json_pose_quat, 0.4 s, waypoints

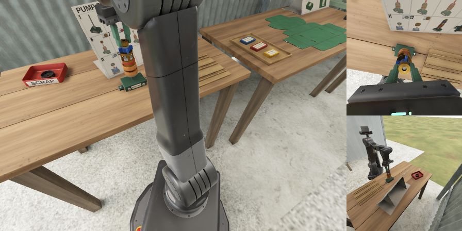R 433 309 1023, 0 0 -100, 86 -52 0, 31. Base. Head 11 51. Camera -95 17 1303, 62 12 -78, 20 -98 0
{"arm": {"position": [0.433, 0.309, 1.023], "rotation": [0.001, 0.871, 0.491, -0.002], "gripper": 0.031}, "base": [0.000, 0.000, 0.000], "head": [0.200, 0.891]}

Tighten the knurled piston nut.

{"arm": {"position": [0.434, 0.309, 1.024], "rotation": [0.002, 0.874, 0.486, -0.001], "gripper": 0.046}}
